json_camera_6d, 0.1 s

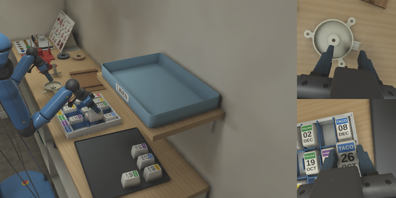R -308 55 1733, 44 57 70, 50 49 -71, 45. L -693 -148 2070, 28 69 67, 51 49 -71, 55. Base. Camera 1141, 6 -84 -54
{"right": {"position": [-0.308, 0.055, 1.733], "rotation": [0.746, -0.663, 0.065, 0.499, 0.491, -0.714], "gripper": 0.045}, "left": {"position": [-0.693, -0.148, 2.070], "rotation": [0.815, -0.540, 0.209, 0.506, 0.489, -0.711], "gripper": 0.055}, "base": [0.000, 0.000, 0.000]}

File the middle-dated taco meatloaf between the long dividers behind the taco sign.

{"right": {"position": [-0.313, 0.053, 1.736], "rotation": [0.746, -0.663, 0.067, 0.501, 0.493, -0.711], "gripper": 0.043}, "left": {"position": [-0.693, -0.148, 2.070], "rotation": [0.815, -0.540, 0.208, 0.506, 0.489, -0.711], "gripper": 0.055}, "base": [0.000, 0.000, 0.000]}
